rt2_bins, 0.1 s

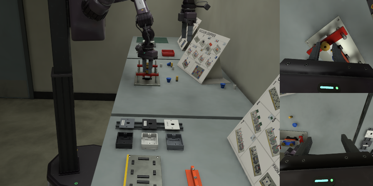R 494 -350 1155, 0 0 -100, -10 -100 0, 79. L 363 -132 931, 0 0 -100, -55 84 0, 31. Base. Camera -58 -1633 1390, 23 91 -36, 97 -24 2

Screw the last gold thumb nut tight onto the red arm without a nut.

0 128 128 128 128 128 128 72 128 128 128 128 128 170 169 128 128 128
